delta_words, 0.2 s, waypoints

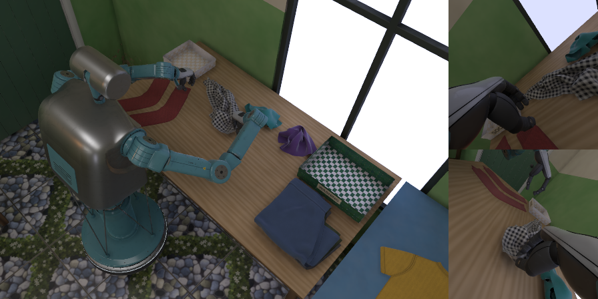R 103 1467 1156, -3 100 6, -48 -6 88, 0, tips 15 44 122, 21 55 125, 4 54 124. L -133 1394 1353, 7 99 9, -63 12 -77, 27, tips 15 -26 124, 21 -68 126, 4 -68 125. Base. Camera 1538, 2 82 58, 100 -3 0

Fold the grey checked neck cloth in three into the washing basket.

R right 7 up 2 near 14 cw 5t502514494i500488495m500497499 L right 0 open 1t500500500i500500501m500500500 B500500500
